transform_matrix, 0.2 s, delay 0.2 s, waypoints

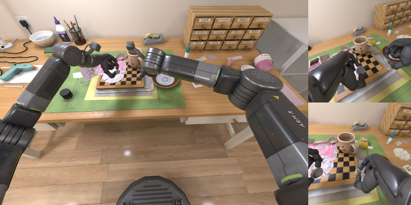R 638 30 81, 13 45 -88, 89 -44 -9, 8, tips 18 29 106, 18 61 108, 6 43 69, -10 41 62, -21 39 56. L 646 150 102, -4 -48 -88, -99 14 -3, 15, tips 17 -25 106, 17 -66 108, 6 -43 71, -10 -41 62, -21 -39 56. Camera 149 -3 516, 59 -4 -81, -5 -100 1
right matrix: 0.433 0.891 0.134 0.638 0.773 -0.443 0.454 0.030 0.464 -0.093 -0.881 0.081; gripper: 0.008; thumb: 0.018 0.029 0.106; index: 0.018 0.061 0.108; middle: 0.006 0.043 0.069; ring: -0.010 0.041 0.062; little: -0.021 0.039 0.056
left matrix: -0.141 -0.989 -0.040 0.646 -0.865 0.143 -0.480 0.150 0.481 -0.033 -0.876 0.102; gripper: 0.015; thumb: 0.017 -0.025 0.106; index: 0.017 -0.066 0.108; middle: 0.006 -0.043 0.071; ring: -0.010 -0.041 0.062; little: -0.021 -0.039 0.056

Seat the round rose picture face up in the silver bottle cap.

right matrix: 0.336 0.932 0.137 0.643 0.730 -0.350 0.587 0.032 0.595 -0.098 -0.798 0.095; gripper: 0.006; thumb: 0.018 0.030 0.105; index: 0.019 0.059 0.108; middle: 0.006 0.043 0.070; little: -0.021 0.039 0.057
left matrix: -0.146 -0.988 -0.049 0.646 -0.869 0.151 -0.471 0.135 0.472 -0.026 -0.881 0.102; index: 0.017 -0.064 0.108; ring: -0.010 -0.040 0.063; little: -0.021 -0.039 0.058
